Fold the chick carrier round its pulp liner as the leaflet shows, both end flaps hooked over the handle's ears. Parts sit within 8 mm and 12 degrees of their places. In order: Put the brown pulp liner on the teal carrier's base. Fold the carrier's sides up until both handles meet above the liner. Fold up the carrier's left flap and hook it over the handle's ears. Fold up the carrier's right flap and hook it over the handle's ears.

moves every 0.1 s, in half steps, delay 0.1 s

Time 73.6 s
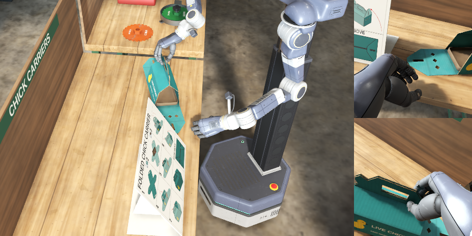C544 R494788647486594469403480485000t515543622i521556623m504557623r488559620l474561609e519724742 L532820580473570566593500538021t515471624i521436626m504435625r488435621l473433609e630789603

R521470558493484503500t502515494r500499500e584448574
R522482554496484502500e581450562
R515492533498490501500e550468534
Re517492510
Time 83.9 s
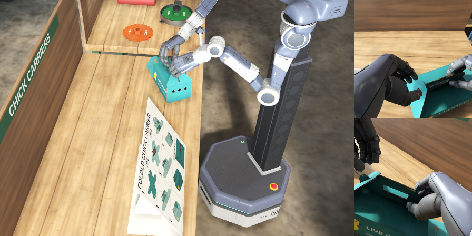C544 R499802660488589456411471465000t515541623i521556625m503555623r488557621l473562609e564750760 L509788633483586548594500533021t515471625i521436625m504435625r488435621l473433609e604790597

R500496504499500498500t500498500i500503500m500503500r500504500l500503500 L498498505495502498500
R493482516498498490500t500497500i500504500m500504500r500505500l500505500 L496500512490502496500e481498512
R486468529498494479500t500492500i500506500m500506500r500506500l500506500 L495500519485504495500
R479470543496492474500t500492500m500505501l500502500 L493500525483506494500
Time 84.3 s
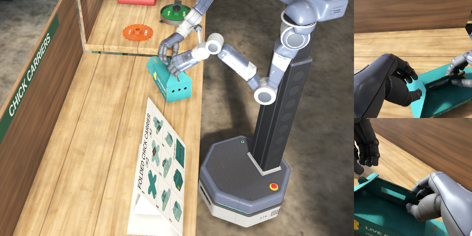C544 R499800662494589455410476464006t515538624i522560625m503559624r488561621l473566609e561744762 L508787635485589543595500532021t515471625i521436625m504435625r488435621l473433609e601789599

R472476553492492471500t500493500m500504501 L489500526483506494500
R466484570486496471500r499502501 L489500531478506494500
R456492589483502474500t500498501m501502501 L486502536475506493500
R453498601482504477500e459412458 L486502536478506494500
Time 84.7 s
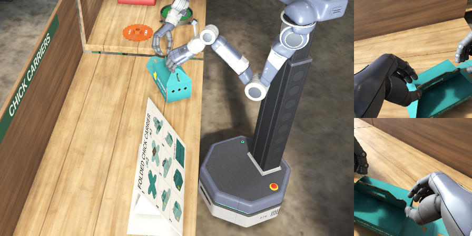C544 R493795676514584448408492462018t515530624i522564625m503563625r488565622l472567609e544707761 L506788641491595529596500527021t515471625i521436625m504435625r488435621l473433609e592787602

R455500602483502479500i499501500e481466480 L489504532481506495500
R462516597484502483500e497522503 L493508526485504495500
R465538590486500486500e502562516 L496512521490502497500
R470560579487500490500e504596520 L498514516493502499500
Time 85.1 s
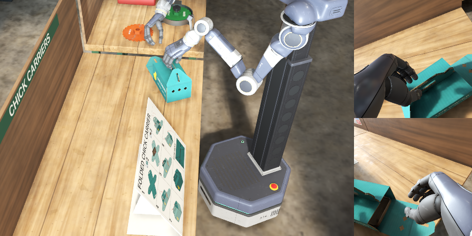C544 R483797698525574438407501464020t514529625i521565625m504565625r487565622l472567609e538698757 L504789647496599517597500524021t515471625i521436625m504435625r488435621l473433609e584783606

R471576568490500496500e509618518 L497516510496502500500e496496502
R476588557491500499500e513630506 L498518505e502502499
R480592551492502501500e509632490 L501520502
R488568535e505594485 L503512501500502500500
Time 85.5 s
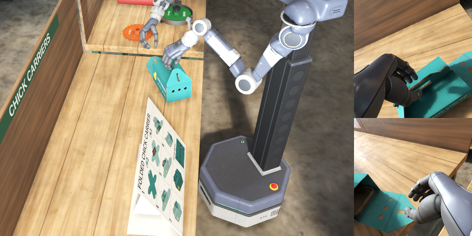C544 R478814712528567432407501464020t514529625i521565625m504565625r487565622l472567609e540723759 L503793649497599514597500523021t515471625i521436625m504435625r488435621l473433609e583783607

R497528514 L502504499
R501502502501500502500
R502498499
hold
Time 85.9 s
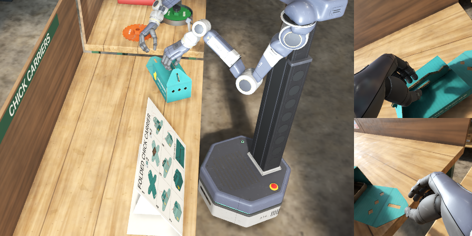C544 R477820715527567430407500464020t514529625i521565625m504565625r487565622l472567609e541735757 L503794650497599514598500522021t515471625i521436625m504435625r488435621l473433609e584783607

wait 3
R501498497
hold
hold
Lt500497499i500502500m500501500r500501500l500501500
Lt500494499i500505500m500504500r500504500l500505500
L502500499t500494500
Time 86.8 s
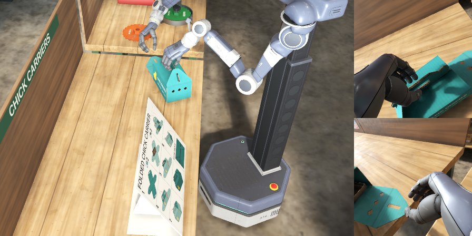C544 R476820715527567431407500464020t514529625i521565625m504565625r487565622l472567609e541735757 L503794650497599514598500522021t515471625i521436625m504435625r488435621l473433609e584783607

Li500505500m500505500r500504500l500505500
Lt500497500i500505500m500505500r500504500l500505500
Lt500495500i500505500m500505500r500504500
Li500506500m500505500r500504500l500505500
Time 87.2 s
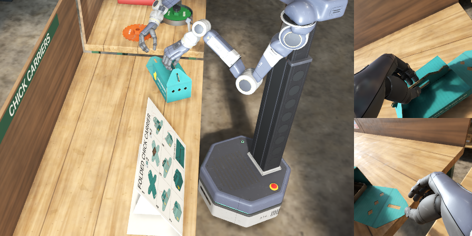C544 R476820715527567431407500464020t514529625i521565625m504565625r487565622l472567609e541735757 L503794650497599514598500522009t515465625i521442626m504441625r488440621l473439609e584783607

Lt500496500i500506500m500505500r500504500l500505500
Lt500500499i500501500m500505500r500504500l500505500
Lt500496499i500503499m501500500r500507500l501500500
Lt501484495i499508497m501501499r500507500l500501500
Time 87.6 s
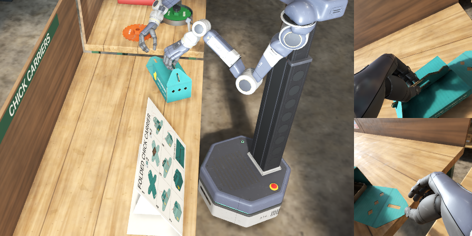C544 R476820715527567431407500464020t514529625i521565625m504565625r487565622l472567609e541735757 L502794650497599514598500522002t515464625i521446626m504447625r488445621l472445609e584783607

Lt503474489i499513494m501503497
Lt503471487i499517493m500506497
Lt503473487i499517492r501504498l500503499
Li498519492
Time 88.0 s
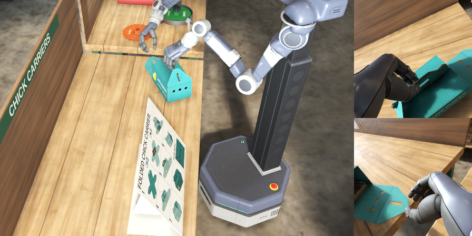C544 R476820715527567430407500464020t514529625i521565625m504565625r487565622l472567609e541735757 L503794650497599513598500522000t516460624i523446626m504448624r488451622l473445609e584783607

L501498497
L502492495l500501500
L504474490
L505454485
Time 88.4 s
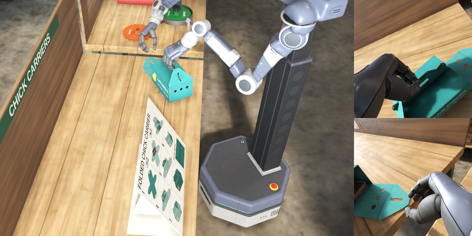C544 R476820715527567430407500464020t514529625i521565625m504565625r487565622l472567609e541735757 L502793649497599513598500522000t516460624i519445626m504448624r488452621l473447609e584783607

L505440481
L507440480t501475489i501521491r500501499
L507458484
L503482492
